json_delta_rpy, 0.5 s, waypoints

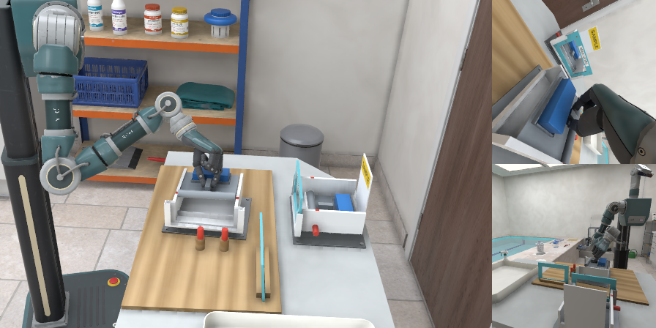R 408 -353 120, -9 -51 -86, 94 -32 9, 2, tips 15 36 124, 16 59 126, 7 45 63, -10 43 56, -22 41 51. Base. Camera 189 -1514 874, 23 83 -51, 97 -24 5

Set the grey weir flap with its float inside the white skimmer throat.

{"arm": {"position": {"x": 2.4, "y": -1.7, "z": -38.7}, "rotation": {"roll": -2.7, "pitch": 3.8, "yaw": -0.2}, "grip": 0.00, "thumb": {"thumb_x": 1.9, "thumb_y": 10.6, "thumb_z": -3.0}, "index": {"index_x": 2.0, "index_y": -12.5, "index_z": -4.1}, "middle": {"middle_x": -0.1, "middle_y": -0.6, "middle_z": 0.7}, "ring": {"ring_x": -0.1, "ring_y": 0.1, "ring_z": -0.2}, "little": {"little_x": 0.6, "little_y": -0.8, "little_z": 0.6}}, "base": {"forward": 0.2, "left": -0.2, "turn_left": 0.1}}
